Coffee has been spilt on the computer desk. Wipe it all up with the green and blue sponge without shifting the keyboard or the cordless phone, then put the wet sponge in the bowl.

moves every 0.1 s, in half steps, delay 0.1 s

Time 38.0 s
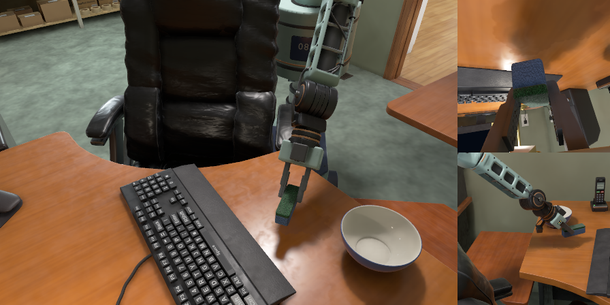C539 R530641381474572436592500462028e566539490

R607460444496484501500
R619484440496482501500
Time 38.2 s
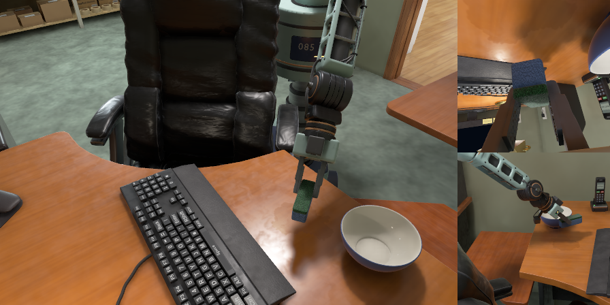C539 R538636377476571434594500466028e570538490

R626498435494480502500
R622504438496480501500
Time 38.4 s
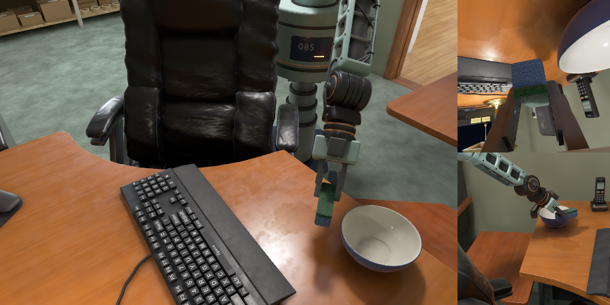C539 R549635371480570432596500471028e574541489

R615504441496482501500
R594506453496484501500
